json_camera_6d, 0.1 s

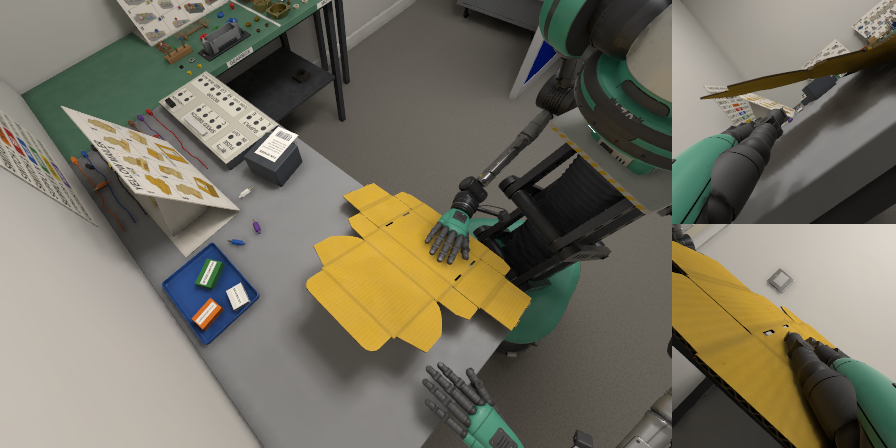R 277 93 850, -43 87 24, -34 9 -94, 30, tips 54 105 74, 27 144 96, 5 154 101, -18 145 97, -40 124 83. L 243 352 658, -35 0 94, 59 78 22, 29, tips 56 -104 75, 26 -141 100, 4 -153 102, -18 -145 97, -40 -121 88. Base. Camera 1559, -12 -48 -87
{"right": {"position": [0.277, 0.093, 0.850], "rotation": [0.837, 0.485, -0.252, -0.336, 0.093, -0.937], "gripper": 0.030, "thumb": [0.054, 0.105, 0.074], "index": [0.027, 0.144, 0.096], "middle": [0.005, 0.154, 0.101], "ring": [-0.018, 0.145, 0.097], "little": [-0.040, 0.124, 0.083]}, "left": {"position": [0.243, 0.352, 0.658], "rotation": [0.728, -0.632, 0.266, 0.591, 0.775, 0.222], "gripper": 0.029, "thumb": [0.056, -0.104, 0.075], "index": [0.026, -0.141, 0.100], "middle": [0.004, -0.153, 0.102], "ring": [-0.018, -0.145, 0.097], "little": [-0.040, -0.121, 0.088]}, "base": [0.000, 0.000, 0.000]}

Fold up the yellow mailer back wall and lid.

{"right": {"position": [0.272, 0.095, 0.853], "rotation": [0.829, 0.504, -0.244, -0.317, 0.063, -0.946], "gripper": 0.029, "thumb": [0.055, 0.104, 0.075], "index": [0.026, 0.141, 0.099], "middle": [0.005, 0.153, 0.102], "ring": [-0.017, 0.145, 0.098], "little": [-0.040, 0.122, 0.086]}, "left": {"position": [0.224, 0.336, 0.671], "rotation": [0.727, -0.634, 0.264, 0.596, 0.774, 0.216], "gripper": 0.029, "thumb": [0.056, -0.103, 0.075], "index": [0.026, -0.144, 0.096], "middle": [0.004, -0.153, 0.102], "ring": [-0.018, -0.145, 0.097], "little": [-0.040, -0.123, 0.085]}, "base": [0.000, 0.000, 0.000]}
